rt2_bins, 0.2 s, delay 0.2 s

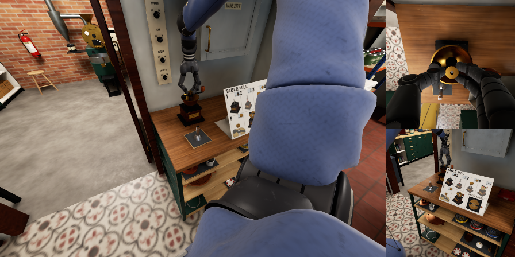R 680 -622 219, 0 0 -100, -36 -93 0, 21, tips 0 -22 176, 15 21 177, -15 22 178. Base. Head -46 40. Camera 114 -68 577, 53 -55 -65, -72 -70 0

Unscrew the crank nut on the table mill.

0 127 128 128 127 128 193 245 128 128 128 128 128 128 128 128 128 128 128 128 128 128
